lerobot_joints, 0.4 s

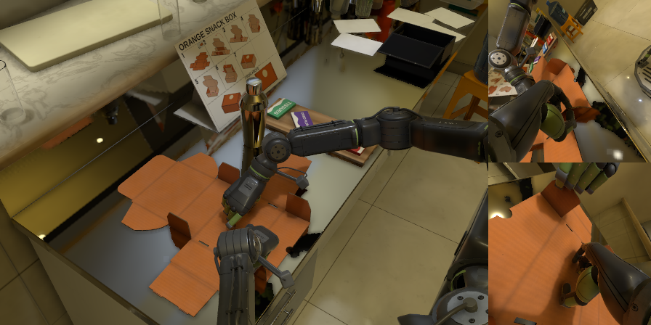R joints 65 18 -76 62 90 -50 -60, 581 -6 0, 25 1 -97, 3 100 1, 29, tips 15 16 107, 16 78 107, 6 44 74, -10 40 66, -22 39 60. L joints 62 48 -75 106 86 -53 -44, 448 108 48, 21 -1 -98, -1 100 -1, 0, tips 18 -37 106, 19 -51 108, 6 -45 62, -10 -42 56, -22 -41 51. Torso joints 393. Base. Camera 115 620 911, 43 -60 -67, -82 -58 -1
{"right_j1.pos": 65.4, "right_j2.pos": 17.7, "right_j3.pos": -76.2, "right_j4.pos": 62.4, "right_j5.pos": 89.6, "right_j6.pos": -49.8, "right_j7.pos": -59.6, "right_grip.pos": 31, "right_thumb_x.pos": 14.9, "right_thumb_y.pos": 16.2, "right_thumb_z.pos": 106.9, "right_index_x.pos": 15.9, "right_index_y.pos": 77.6, "right_index_z.pos": 107.4, "right_middle_x.pos": 6.1, "right_middle_y.pos": 43.6, "right_middle_z.pos": 73.9, "right_ring_x.pos": -9.7, "right_ring_y.pos": 39.8, "right_ring_z.pos": 66.0, "right_little_x.pos": -21.6, "right_little_y.pos": 39.3, "right_little_z.pos": 59.7, "left_j1.pos": 62.3, "left_j2.pos": 48.4, "left_j3.pos": -74.8, "left_j4.pos": 105.8, "left_j5.pos": 86.4, "left_j6.pos": -52.7, "left_j7.pos": -43.6, "left_grip.pos": 0, "left_thumb_x.pos": 17.6, "left_thumb_y.pos": -37.0, "left_thumb_z.pos": 106.1, "left_index_x.pos": 19.2, "left_index_y.pos": -51.1, "left_index_z.pos": 107.7, "left_middle_x.pos": 6.5, "left_middle_y.pos": -44.7, "left_middle_z.pos": 62.4, "left_ring_x.pos": -10.1, "left_ring_y.pos": -41.8, "left_ring_z.pos": 56.4, "left_little_x.pos": -21.5, "left_little_y.pos": -41.4, "left_little_z.pos": 51.4, "t1.pos": 392.8, "forward.pos": 0.0, "left.pos": 0.0, "turn_left.pos": 0.0}

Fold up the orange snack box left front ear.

{"right_j1.pos": 63.5, "right_j2.pos": 16.8, "right_j3.pos": -76.0, "right_j4.pos": 59.5, "right_j5.pos": 90.7, "right_j6.pos": -49.0, "right_j7.pos": -63.2, "right_grip.pos": 33, "right_thumb_x.pos": 13.3, "right_thumb_y.pos": 14.7, "right_thumb_z.pos": 109.0, "right_index_x.pos": 15.9, "right_index_y.pos": 77.6, "right_index_z.pos": 108.4, "right_middle_x.pos": 6.1, "right_middle_y.pos": 44.3, "right_middle_z.pos": 74.6, "right_ring_x.pos": -9.8, "right_ring_y.pos": 39.7, "right_ring_z.pos": 65.9, "right_little_x.pos": -21.4, "right_little_y.pos": 39.4, "right_little_z.pos": 59.7, "left_j1.pos": 65.5, "left_j2.pos": 45.3, "left_j3.pos": -75.2, "left_j4.pos": 99.1, "left_j5.pos": 91.7, "left_j6.pos": -56.1, "left_j7.pos": -46.4, "left_grip.pos": 0, "left_thumb_x.pos": 18.5, "left_thumb_y.pos": -45.8, "left_thumb_z.pos": 101.8, "left_index_x.pos": 21.2, "left_index_y.pos": -42.3, "left_index_z.pos": 102.3, "left_middle_x.pos": 6.5, "left_middle_y.pos": -44.7, "left_middle_z.pos": 62.3, "left_ring_x.pos": -10.2, "left_ring_y.pos": -42.8, "left_ring_z.pos": 55.9, "left_little_x.pos": -21.1, "left_little_y.pos": -41.5, "left_little_z.pos": 51.4, "t1.pos": 392.5, "forward.pos": 0.0, "left.pos": 0.0, "turn_left.pos": 0.0}
